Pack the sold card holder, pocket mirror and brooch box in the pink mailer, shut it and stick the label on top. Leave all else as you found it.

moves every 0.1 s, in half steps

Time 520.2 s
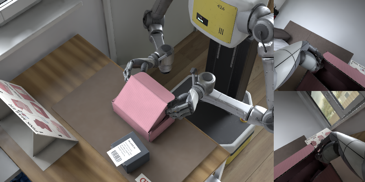C555 R485867520471513405410463523008t517540634i526569637m507562637r488558630e512897643 L522867483405514471478538590010t517459634i526428638m507438637r489442630e636882478

R503490511t500499500i500500499m500501500r500502500 L509490505i499500500m500499500r500498501
R509490521t499496500i500502500m500503500r500504500 L520490510t499503500i499498500m500497500r500496500
R514488539t499493500i499504499m500507499r500508501 L537488515t499506500i499497499m500492499r500493500
R512488553t498489500i499506499m500510499r500512501 L552488513t498509500i500498498m500491499r500490501e542488499
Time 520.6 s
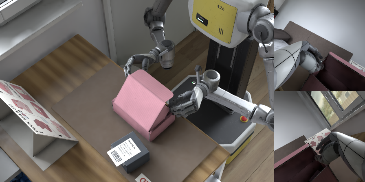C555 R487865525471515405410463522015t516537634i526571637m507565637r488563630e513897647 L527865485405515472479538590016t516462634i525427638m507434637r489438630e640881479

R496488565t498488500i499506499m500511499r500512501 L564488495t498511500i500497498m500491499r500488501e558472487
R479486565499500502500t498489500i500506499m500510499r500511500 L563488476501500498500t500501500i500505499m500502500r500498501e567458477
R489480538497496503500t499495500 L532490468502500492500t500501500i500503500m500501500r500498500
R511472505494492507500i500501500 L493492465502502484500t500503500i500499500m500498500r500497500
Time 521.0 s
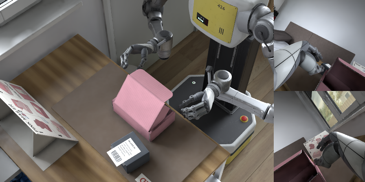C555 R486861536473513404410462520038t514524634i525578635m507578635r488577631e511892660 L537863481406519473481538591024t515469634i525429636m507430636r489430631e652874475

R532456484492488512500e478500483 L461492447504506470500t499508499i500493499m500492499r500492500e481458451
R546436471489482518500e469500470 L443490430506512456500t498510500i500491500m500490500r500490500e466436430
R555424461486474519500e461500460 L427488419507516446500t499507500i500493500m500493500e451416415
R559420454485468516500e453498447 L419488419507518440500e438398412
